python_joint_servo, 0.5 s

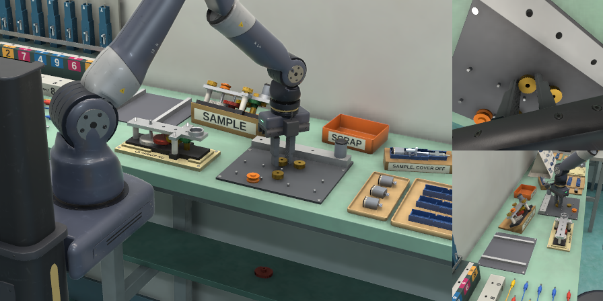R joints 36 46 86 0 48 -86, 442 -276 16, 0 0 -100, 76 -65 0, 25. Torso joints 561. Base. Camera -1055 -851 782, 82 39 -42, 44 -90 1
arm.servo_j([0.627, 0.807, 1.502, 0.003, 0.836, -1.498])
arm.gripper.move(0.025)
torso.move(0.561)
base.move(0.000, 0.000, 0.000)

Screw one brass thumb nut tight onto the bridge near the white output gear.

arm.servo_j([0.532, 0.642, 1.633, 0.001, 0.869, -1.824])
arm.gripper.move(0.001)
